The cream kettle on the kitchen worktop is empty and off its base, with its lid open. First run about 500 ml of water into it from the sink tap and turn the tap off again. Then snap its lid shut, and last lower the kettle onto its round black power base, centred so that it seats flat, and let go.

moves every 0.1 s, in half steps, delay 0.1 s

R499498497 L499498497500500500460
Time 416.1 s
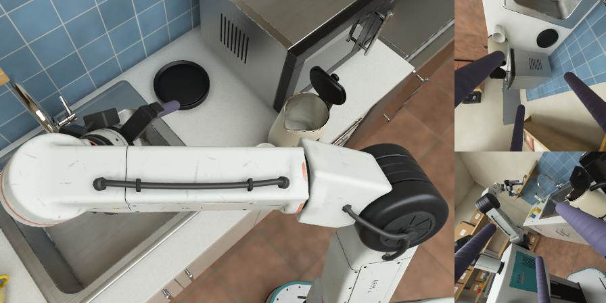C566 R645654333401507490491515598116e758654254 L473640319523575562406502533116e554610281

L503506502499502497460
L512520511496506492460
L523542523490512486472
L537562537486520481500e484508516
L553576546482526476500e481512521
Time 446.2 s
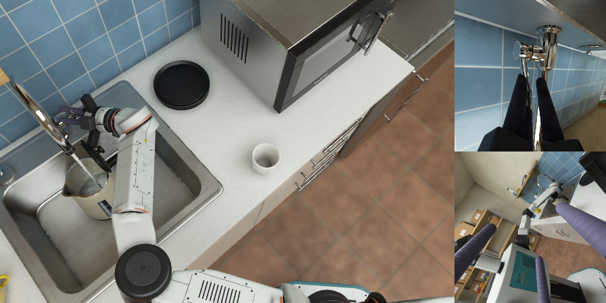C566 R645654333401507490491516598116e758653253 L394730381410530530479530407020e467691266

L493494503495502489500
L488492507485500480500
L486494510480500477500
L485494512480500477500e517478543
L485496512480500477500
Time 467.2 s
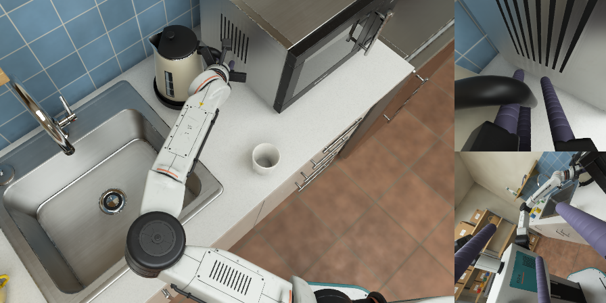C566 R645654333401507490491516598116e758653253 L506726424516557581599495484037e473676278

hold
hold
hold
L499496494
L497484476
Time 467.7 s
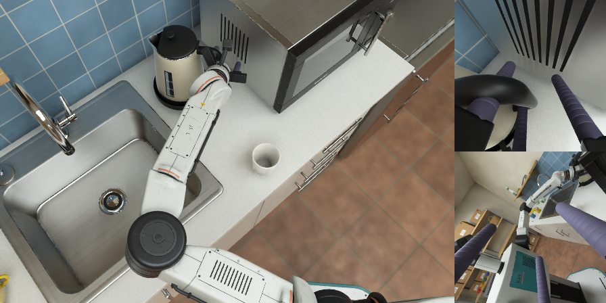C566 R645654333401507490491516598116e758653253 L506727424514557581599497485073e473676278

L493470457
L492456441
L492450434
L492448434
L492448434
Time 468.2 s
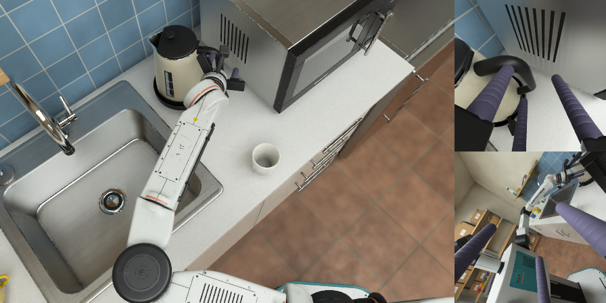C566 R645654332401507490491515598116e758654253 L503716409514557581599497485073e466686263

L490442430
L489434427
L491432428
L492436434e499528477
L494448448e500514483
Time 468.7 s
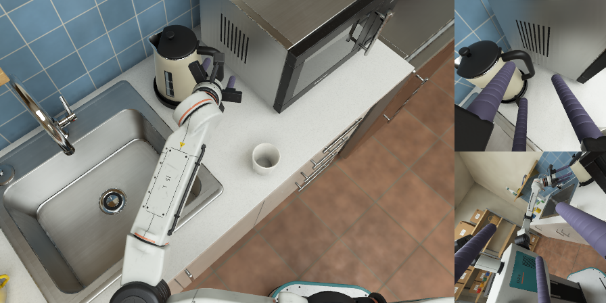C566 R645654333401507490491515598116e758653254 L500699391514557581599497485073e464701252

L498466464e500504493
L500482483
L500496493
hold
hold
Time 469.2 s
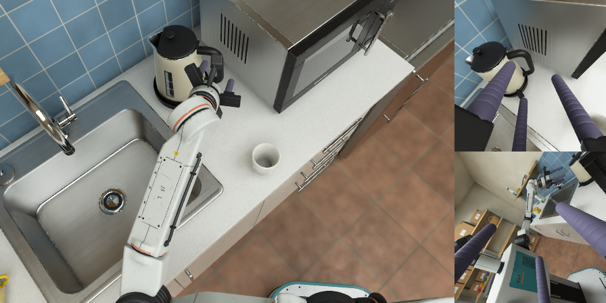C566 R645654333401507490491516598116e758653254 L499695386514557581599497485073e464702251

hold
hold
hold
hold
hold
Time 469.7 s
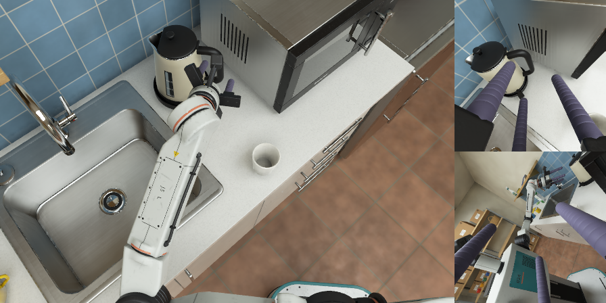C566 R645654333401507490491516598116e758653254 L499695386514557581599497485073e464702251

hold
hold
hold
hold
hold
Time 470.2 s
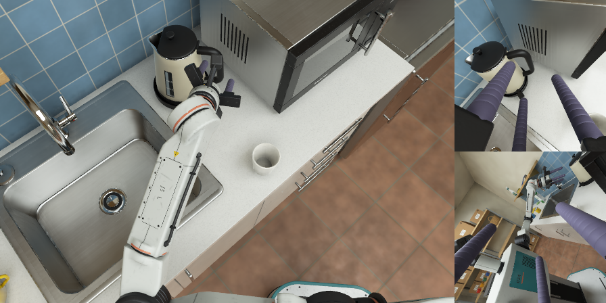C566 R645654333401507490491516598116e758653254 L499695386514557581599497485073e464702251

done
